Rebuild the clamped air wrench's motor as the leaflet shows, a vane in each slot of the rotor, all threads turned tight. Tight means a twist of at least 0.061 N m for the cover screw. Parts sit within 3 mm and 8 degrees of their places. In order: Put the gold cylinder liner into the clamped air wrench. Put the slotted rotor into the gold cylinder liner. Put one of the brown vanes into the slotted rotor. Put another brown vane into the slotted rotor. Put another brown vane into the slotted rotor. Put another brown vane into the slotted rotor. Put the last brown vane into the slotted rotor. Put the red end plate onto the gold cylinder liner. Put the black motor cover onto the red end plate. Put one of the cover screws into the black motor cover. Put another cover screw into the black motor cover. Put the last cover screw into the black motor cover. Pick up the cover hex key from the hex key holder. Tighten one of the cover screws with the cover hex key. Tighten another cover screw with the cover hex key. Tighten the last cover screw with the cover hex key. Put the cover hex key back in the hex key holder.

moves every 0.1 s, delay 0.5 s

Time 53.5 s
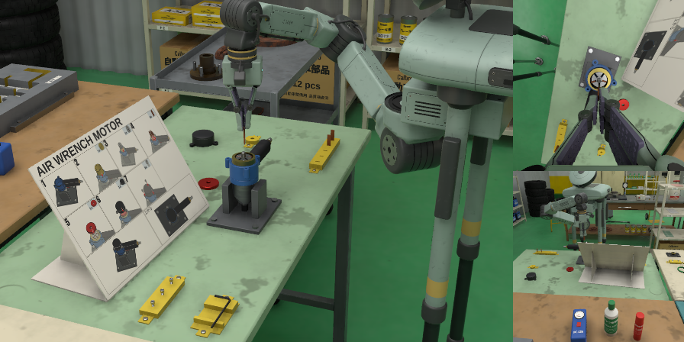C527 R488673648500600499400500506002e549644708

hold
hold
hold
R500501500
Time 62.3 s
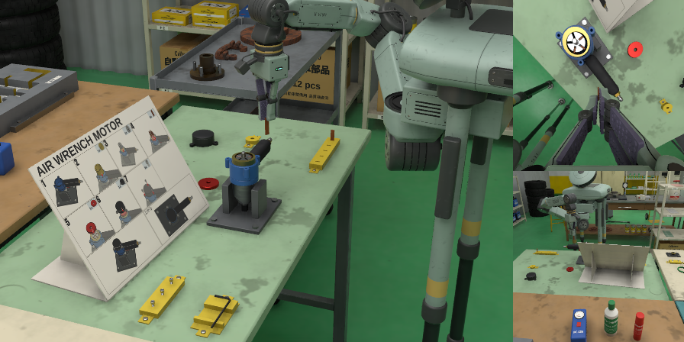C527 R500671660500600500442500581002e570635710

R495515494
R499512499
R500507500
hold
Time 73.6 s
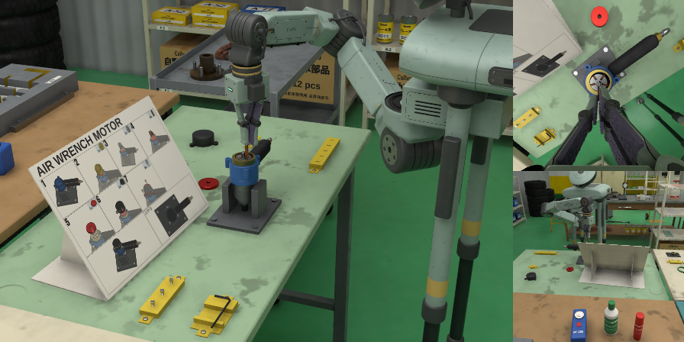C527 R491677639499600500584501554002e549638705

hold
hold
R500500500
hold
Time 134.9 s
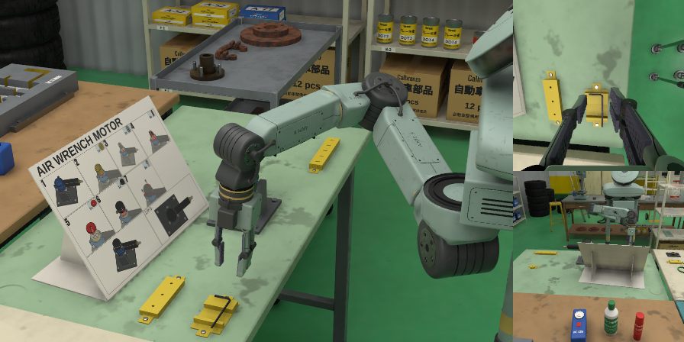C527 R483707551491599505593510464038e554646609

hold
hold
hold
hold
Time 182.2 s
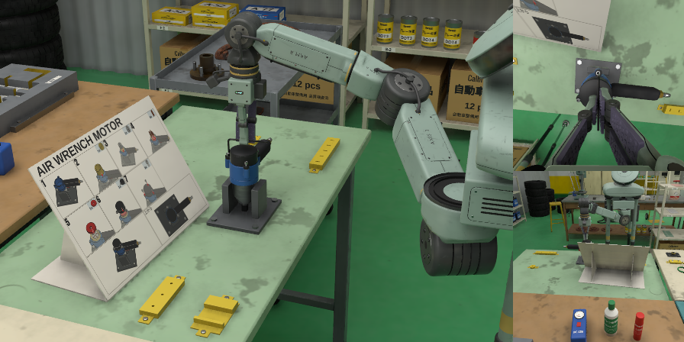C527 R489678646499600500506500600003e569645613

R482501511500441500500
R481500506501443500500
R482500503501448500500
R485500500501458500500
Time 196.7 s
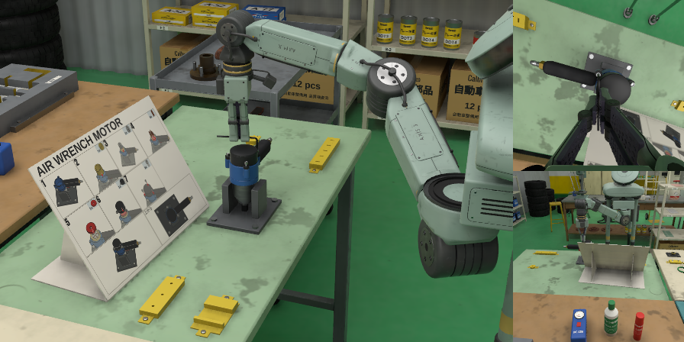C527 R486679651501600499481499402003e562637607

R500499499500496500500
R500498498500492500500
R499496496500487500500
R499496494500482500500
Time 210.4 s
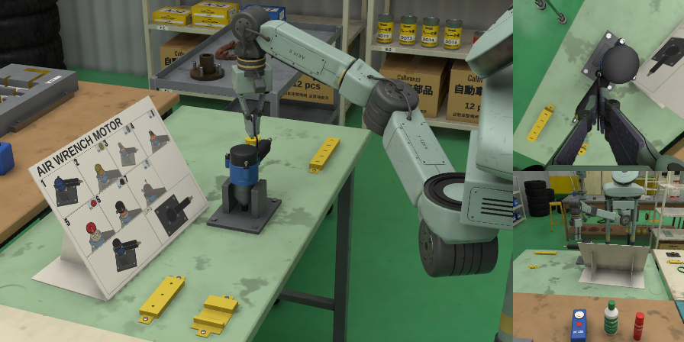C527 R494679659501600499403501478003e564650614

R504501501500510500500
R507501501500521500500
R512501500500535500500
R515501498500545499500
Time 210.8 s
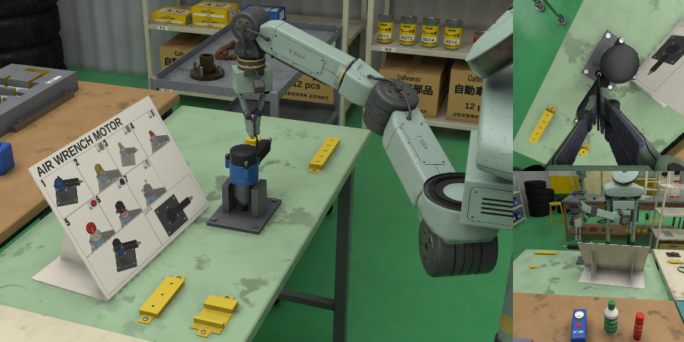C527 R494679659501600499402500479003e565650614

R517501495500553499500
R517501491500557499500
R515500487500561499500
R512500484500561499500
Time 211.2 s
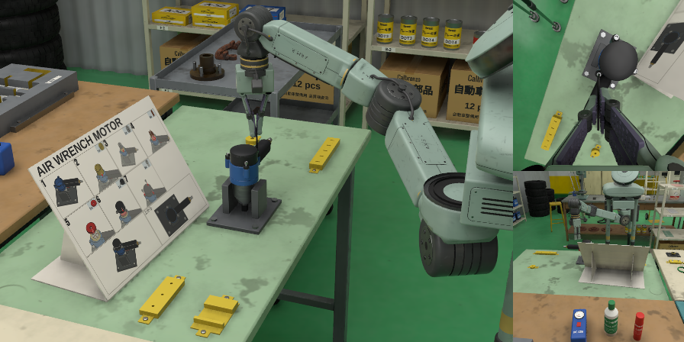C527 R497679659500600499400500507003e568650614

R508500482499560499500
R504500481499560499500
R500500480498560499500
R496501480499560500500
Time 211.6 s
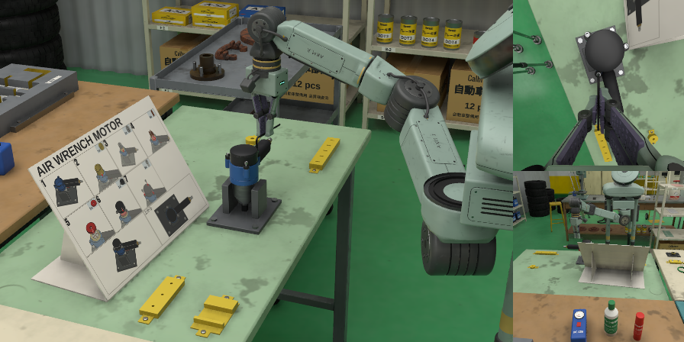C527 R503679656499600499435500576003e578649615

R492501482499561500500e502492496
R488501484499561500500e495497499
R485501487499560500500e490496499
R482501491499561500500e487495498
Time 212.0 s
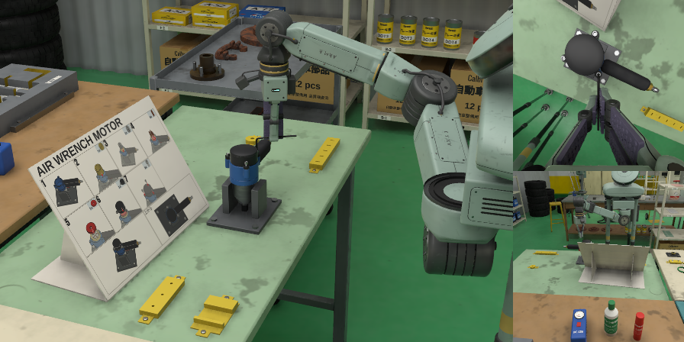C527 R505679648499600500514500599003e585645614

R480501495499561500500e484500499
R480501499500560501500e482500500
R480501503500561501500
R481501508500561501500
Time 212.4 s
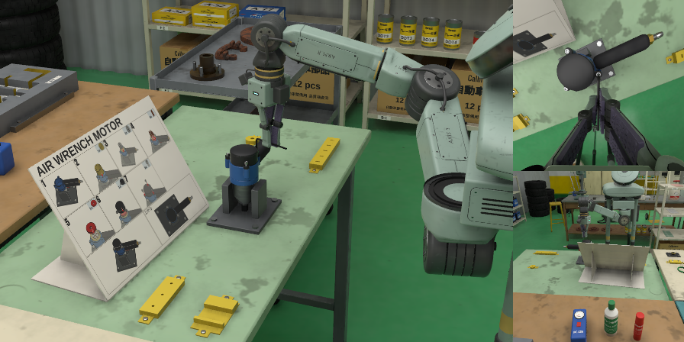C527 R500679640499600501589500545003e584642612

R483501512500561500500
R486501514501560500500
R490501517501559501500
R493501519501560501500
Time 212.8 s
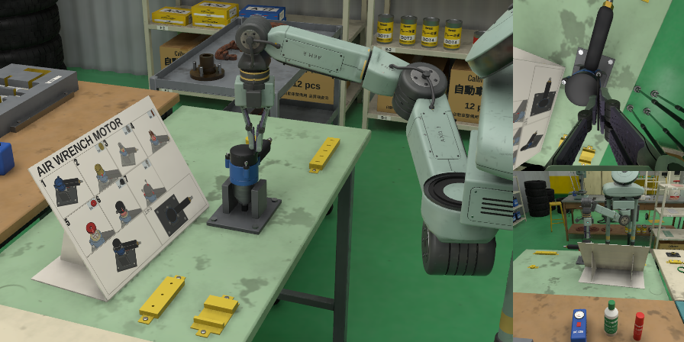C527 R493679640500600501596500473003e576640612

R497501518501553500500
R500501515501543500500
R502501511501531500500
R502501508500521500500
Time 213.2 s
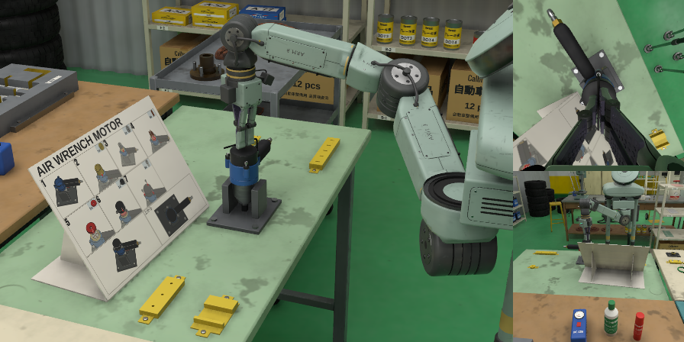C527 R487679645500600500543500410003e567638609

R502501504500511500500
R501501502
hold
hold
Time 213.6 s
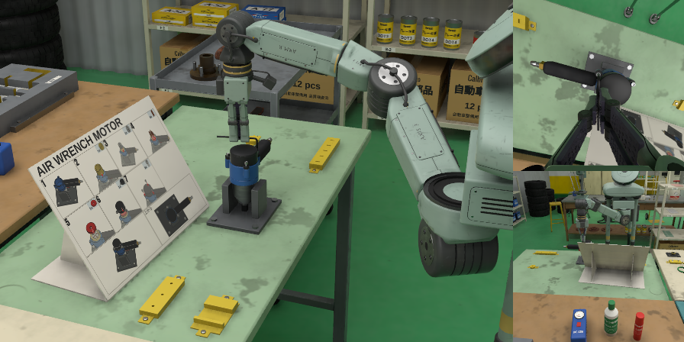C527 R486679651501600500477500403003e563637608

R500500499500496500500
R500498498501492500500
R500497496501487500500
R500496494500481500500
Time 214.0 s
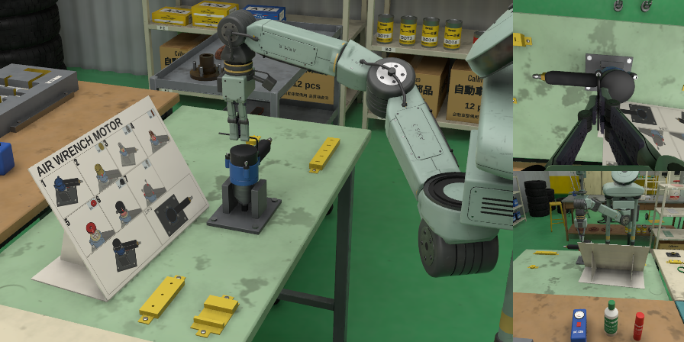C527 R486679652500600500471500404003e563637608

R499497490500471500500
R499499486500460500500
R502500483500450500500
R506500482500446500500
R511500483500443500500
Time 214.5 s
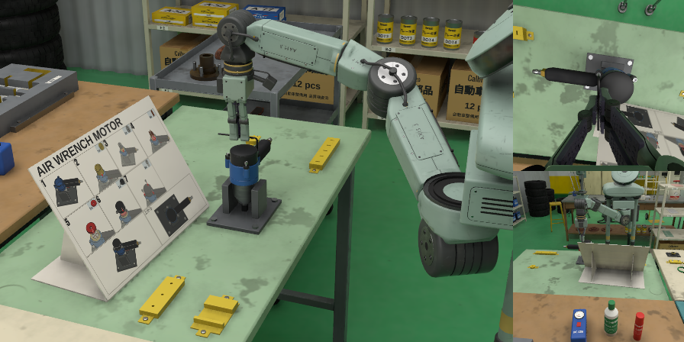C527 R486678650500600501488501401003e564637608

R514500485500442500500
R516500489499442499500
R518500493499442499500e519513507
R520500497500441500500
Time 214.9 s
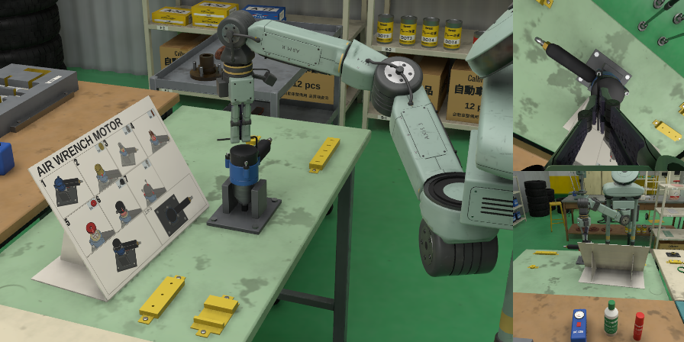C527 R487678644500600501551501414003e569637609

R521500501500442500500
R521500505500441500500
R518500509500442499500
R515501513500442499500
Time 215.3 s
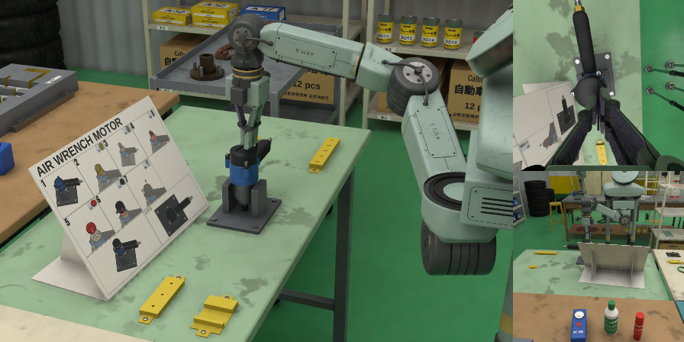C527 R493678639499600501595501469003e577640611

R513501516500441500500
R510500518500441500500
R506500520500441500500e496501500
R501500520500441500500e491497499
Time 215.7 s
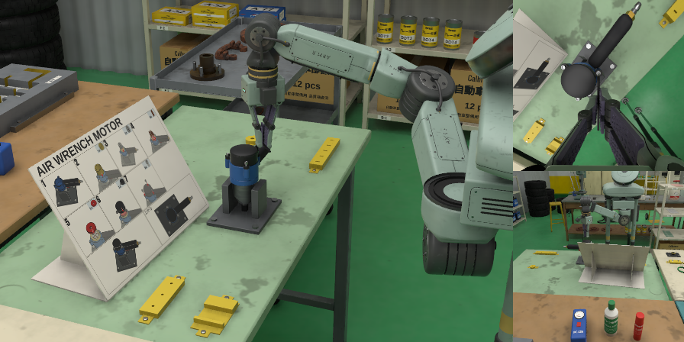C527 R502678641498600500582501557003e584645614

R497500520501441500500
R493500519501441500500
R489501518501441500500
R486500515501442501500
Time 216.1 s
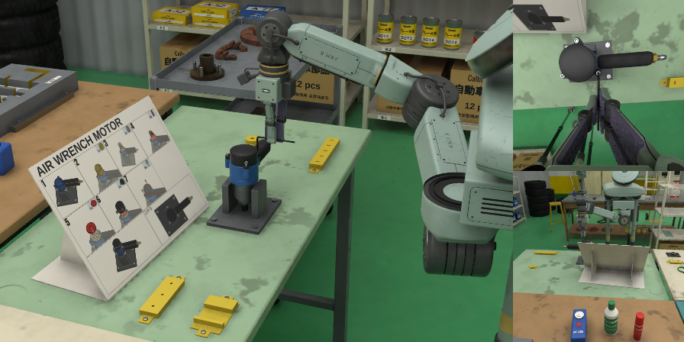C527 R506678648499600498513502599003e584649615

R484500511501442501500
R481500508501441500500
R480500504501442500500
R481500500501448500500
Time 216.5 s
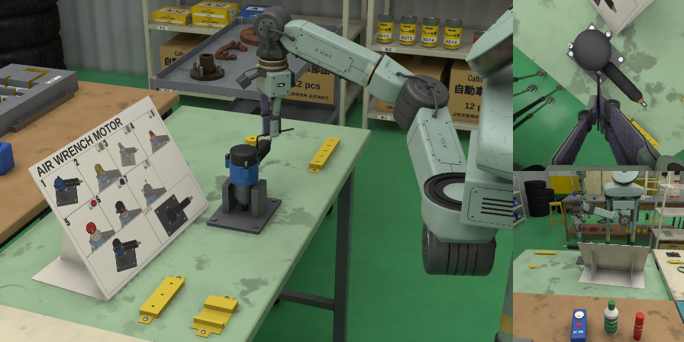C527 R504678655500600498444502583003e577650615

R485500498501457500500
R489500497500469500500
R493500498500479500500
R497500499500488501500
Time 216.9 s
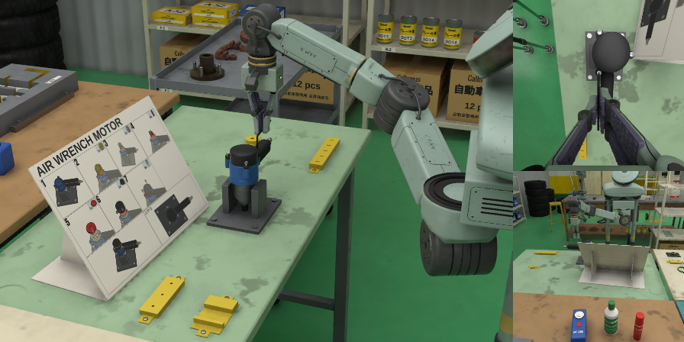C527 R497678659501600498401501515003e566650614

R498500499500493501500
hold
hold
hold
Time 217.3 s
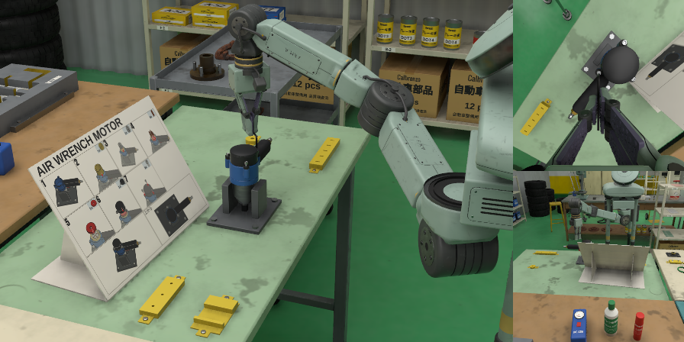C527 R492678659501600499408501461003e561650613

R503501500500506500500
R504501499501511499500
R505502500500512499500
R503501500500509500500
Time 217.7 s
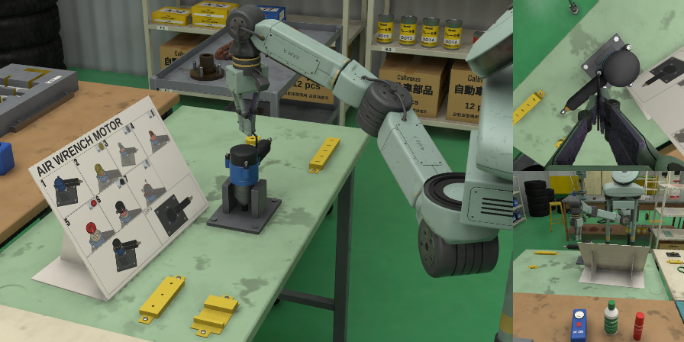C527 R491678658500600500412500453003e561651613

R503502501500508500500
R503502501500507500500
R503502501500507500500
R503501501500507500500
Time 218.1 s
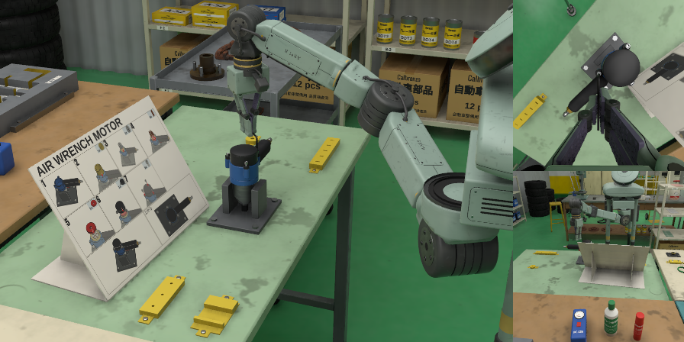C527 R492678658501600500408501462003e563651614

R502501500500505500500
R501501500500503500500
hold
hold
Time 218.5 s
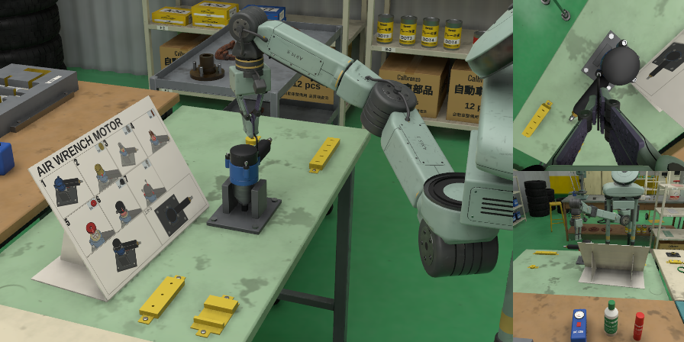C527 R493679659501600500404501473003e564651614

R503501501500510499500
R507501501500522499500
R513501500500536500500
R515501498501545500500
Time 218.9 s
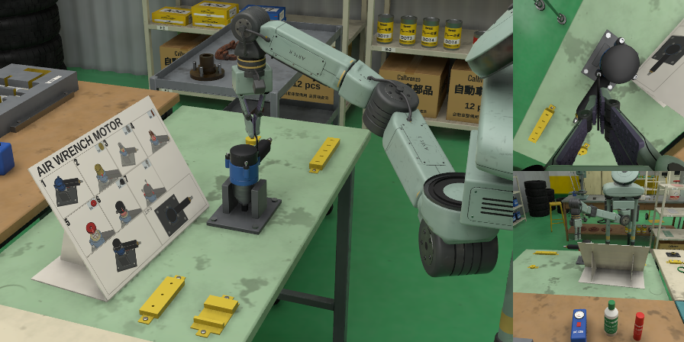C527 R494679659500600500402500479003e565651614

R517501495500553499500
R516501491500557499500
R515501487500560499500
R512501484499560499500
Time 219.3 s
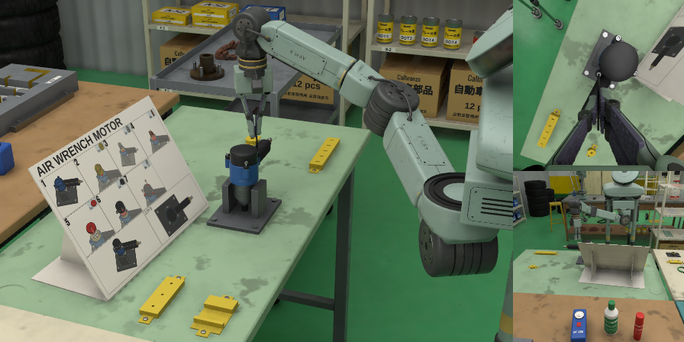C527 R497679659501600499400501508003e568651615

R509501482499561499500
R505501480499561500500
R500501480499560499500
R496501481498559499500
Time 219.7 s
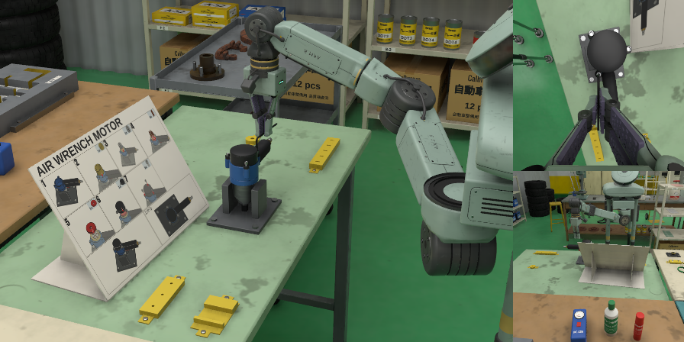C527 R502679656500600499427500569003e578650616

R491501482499561499500
R488501484499560500500
R485501487499560500500
R482501491499561500500e488497498
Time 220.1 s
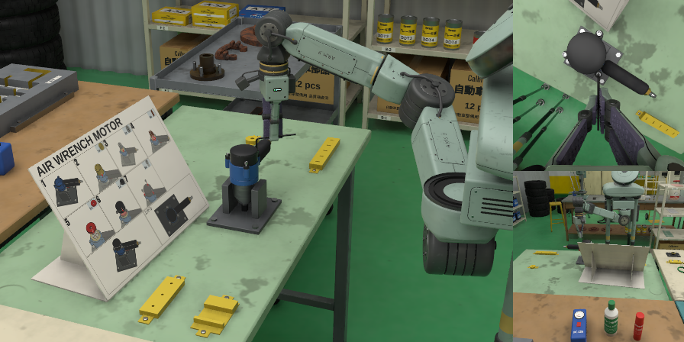C527 R506679649498600500504500600003e585647615

R480501495499561500500e483502501
R480501499500561501500e482500500
R480501503500561501500
R481501507500561501500
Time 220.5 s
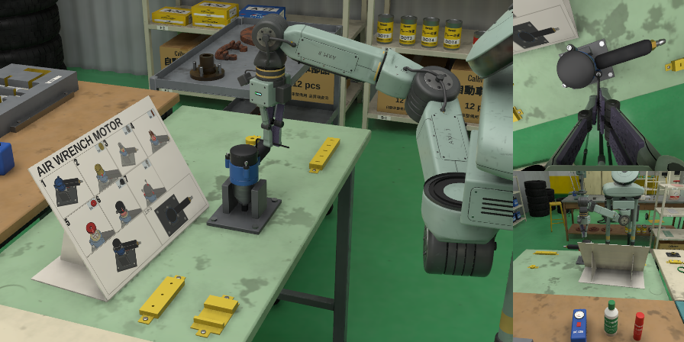C527 R502679642499600500578501563003e584642612

R483501511500560501500
R485502515500561500500
R489502518500559500500
R493502519501558500500
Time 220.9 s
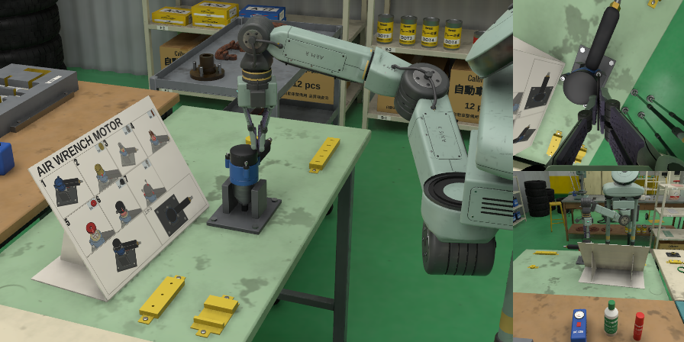C527 R494679640499600501598501482003e576640612

R497501518501553501500
R500501515501543501500
R502501512501532500500
R502501508501521500500
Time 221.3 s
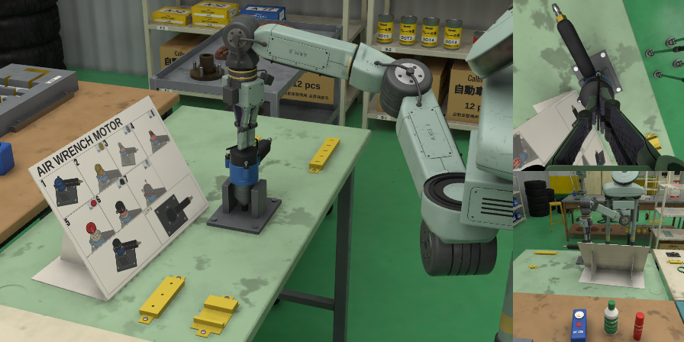C527 R487679644501600500551500414003e567638609

R502501504501511500500
hold
R501501501500500500500
hold
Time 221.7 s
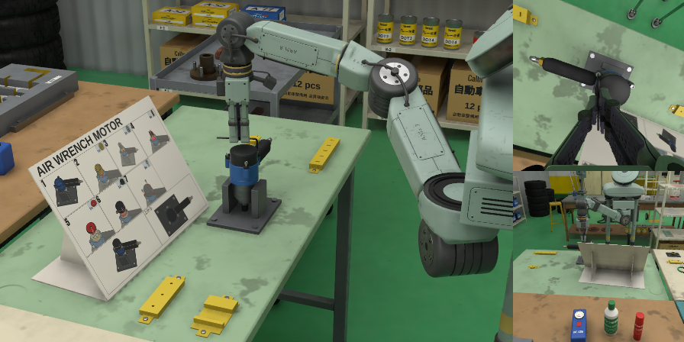C527 R486679651500600500485500401003e563637608

hold
R500500500500496500500
R500499498500492500500
R500497496500487500500
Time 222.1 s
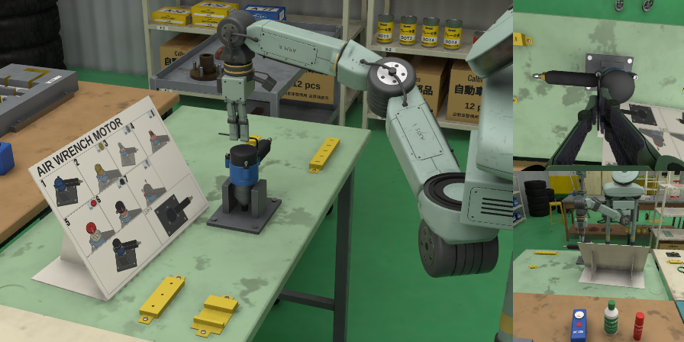C527 R486679652501600501471501404003e563637607

R500496494501481500500
R499497491500471500500
R500499487500461500500
R502500483500451500500
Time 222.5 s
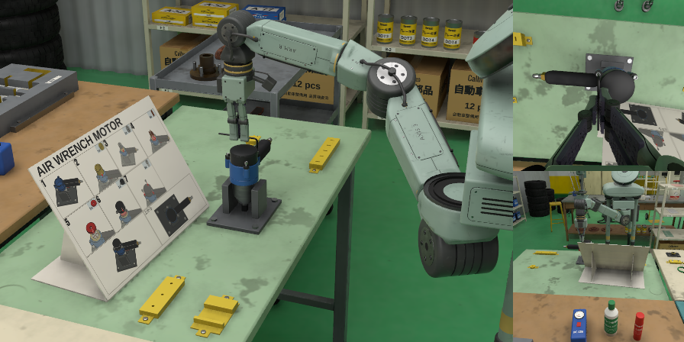C527 R486679652501600500473501404003e563637608

R506500481500445500500
R510500482499441500500
R514500486499442500500
R517500489500443500500
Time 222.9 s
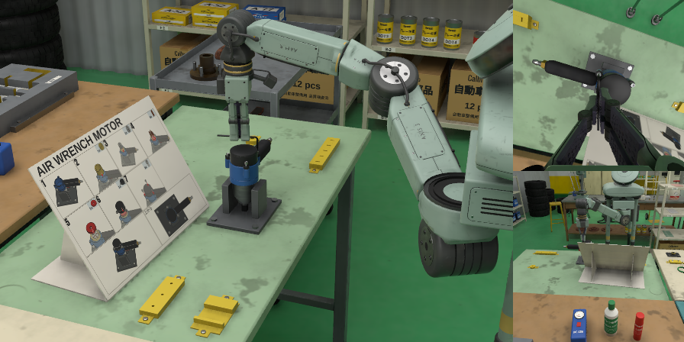C527 R486678649500600501506501400003e565637608

R519500492500442500500
R520500497500442500500
R520500502499441499500
R520500505500441499500
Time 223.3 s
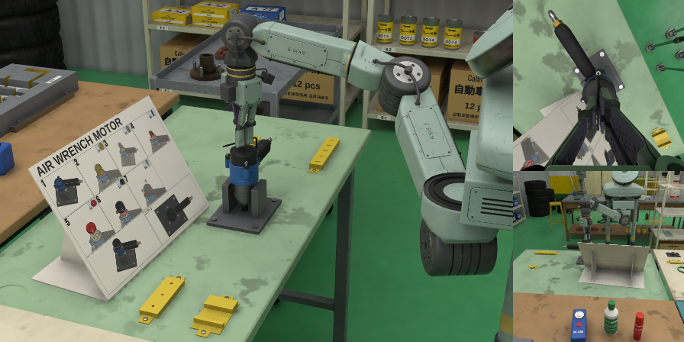C527 R490678641499600501581501442003e573638610

R518501509500442500500
R516501512500442500500
R513500516500442500500
R510500518500441500500
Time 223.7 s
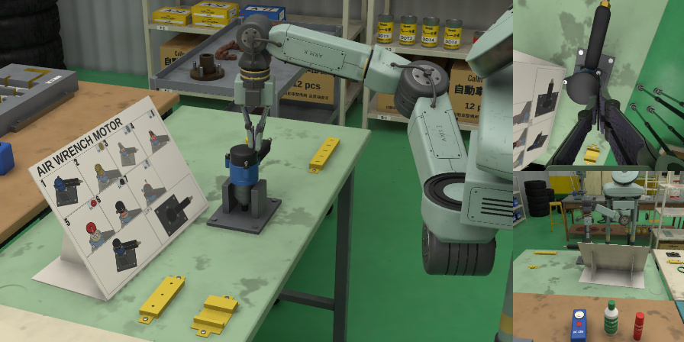C527 R497678639498600501599502510003e582642612

R506500520500442500500e495503501
R501501520501442500500e490499500
R497500520501442500500
R493500519501442500500
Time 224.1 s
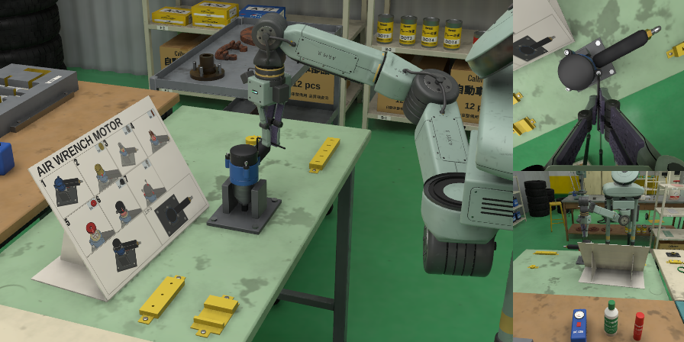C527 R504678643499600499560502580003e585647615

R489500518501441500500
R485500515501440500500
R483500511501441500500
R481500508501442500500
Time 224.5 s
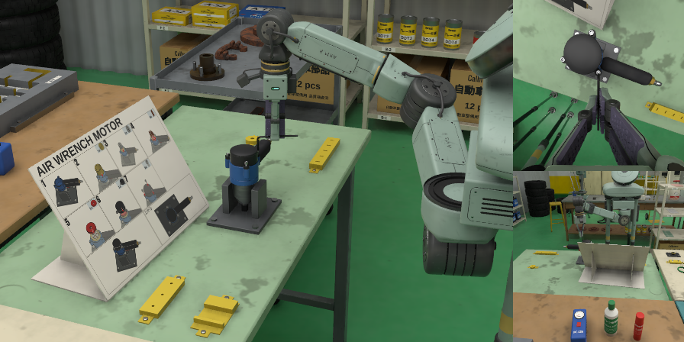C527 R506678651499600498482502598003e581649615

R480500504501442500500
R482500500500449501500
R485500498500457501500
R490500498500470500500
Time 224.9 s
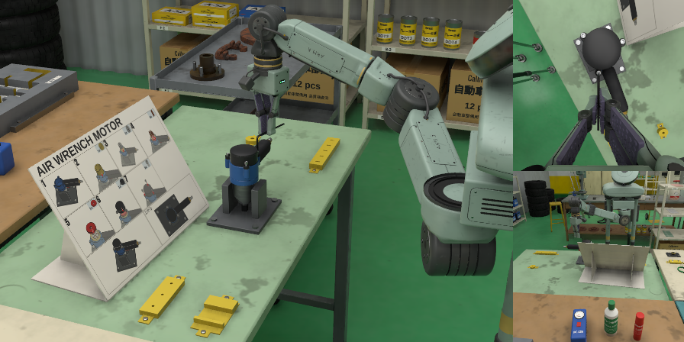C527 R501678658501600498415501553003e571650615

R493500497501479500500
R496500498501488500500
R497500499500493500500
hold
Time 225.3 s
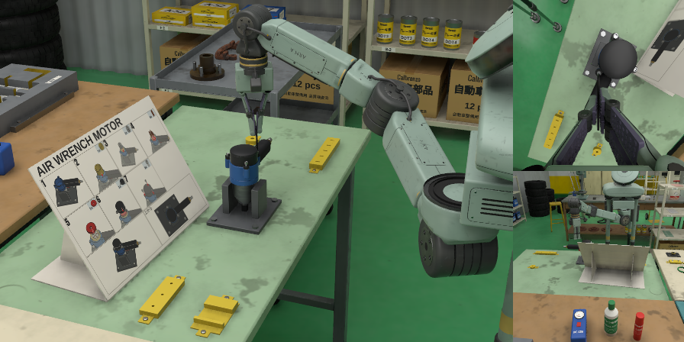C527 R493678659501600499404501474003e563651614

R499500500500499500500
R501500500
hold
hold
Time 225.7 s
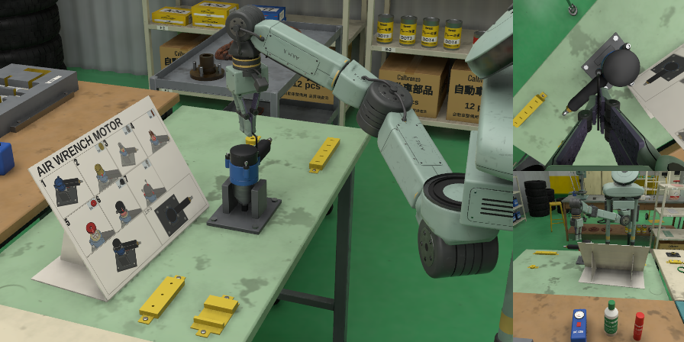C527 R491678658501600500411501455003e561651613

R502501500500505501500
R504501499500510501500
R505502500499511501500
R504502501499509501500
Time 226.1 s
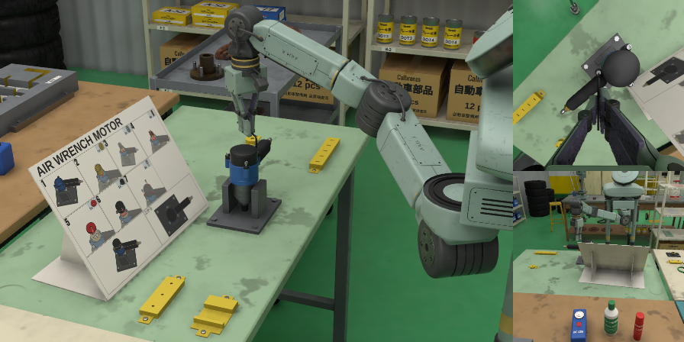C527 R491678658501600500412501453003e561651613

R503502501500508500500
R502502501500507500500
R502502501500507499500
R502502501500507500500
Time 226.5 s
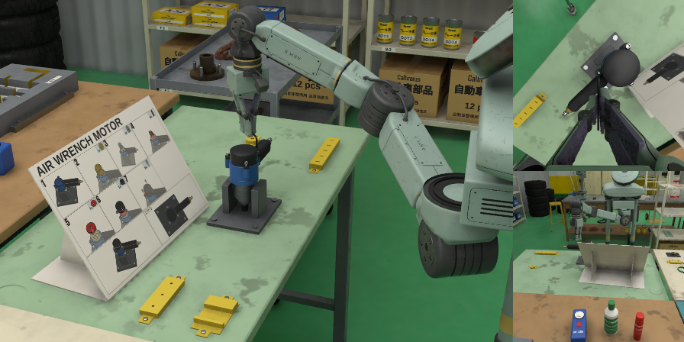C527 R492679658500600500408500461003e563651614

R502501500501505500500
R501502500500503500500
hold
hold
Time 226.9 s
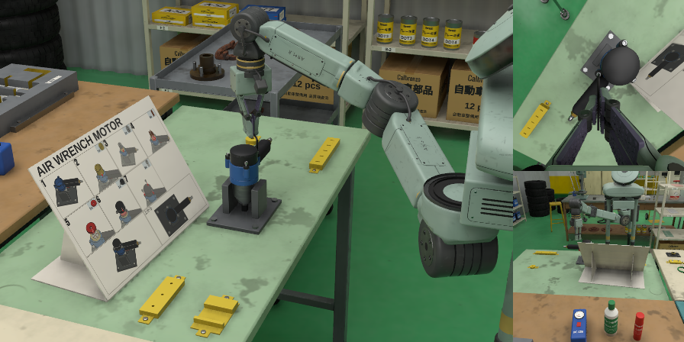C527 R493679659500600499404499471003e564651614

R500501500501500500500
hold
hold
R504502501500510500500
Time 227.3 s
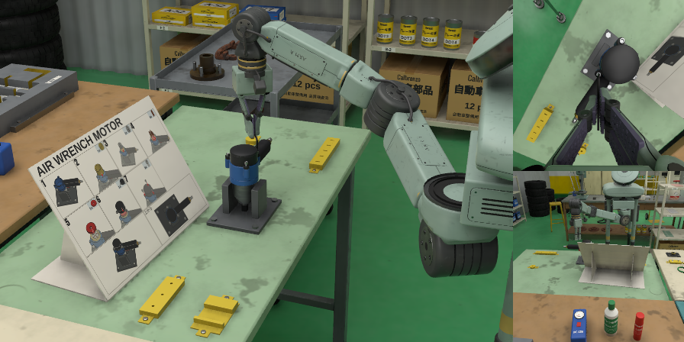C527 R494679659500600499402500478003e565651614

R508502501500522500500
R512502500500535500500
R514501498500544499500
R517501495500553499500
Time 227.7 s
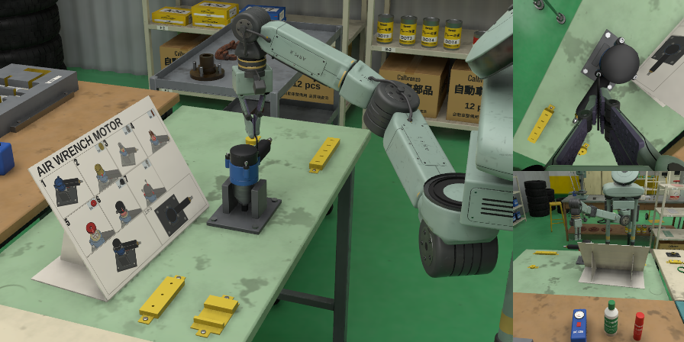C527 R494679659500600500402500478003e565651614

R517501491500557499500
R515502488500558500500
R512501485499560499500
R508501483499559499500
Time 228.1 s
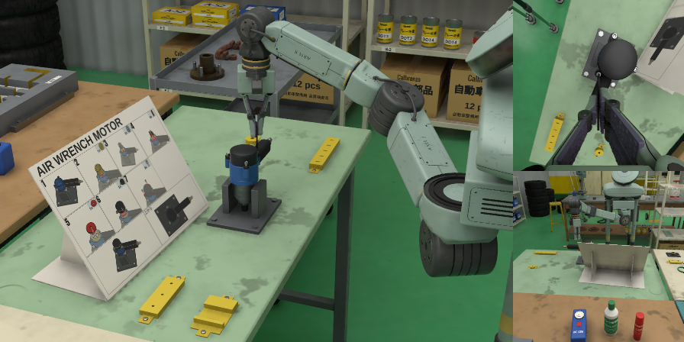C527 R498679659499600500403499522003e570651615

R505501481499559499500
R501502480499559500500
R497502480499560500500
R492501482499559499500
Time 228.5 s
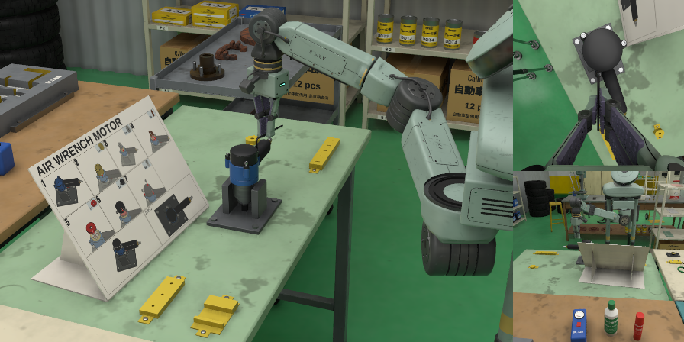C527 R504679655499600501441499581003e580650615

R489501484498559499500
R486501487499558500500
R483501490499559500500e488493497
R481501494499560500500e483502501
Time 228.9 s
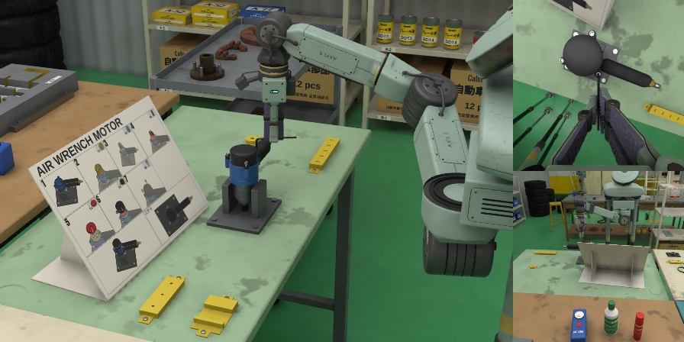C527 R505680647499600501521499598003e586646614

R481501498499559501500e482502501
R480502502500560501500
R481502506500559500500
R482502510500559500500
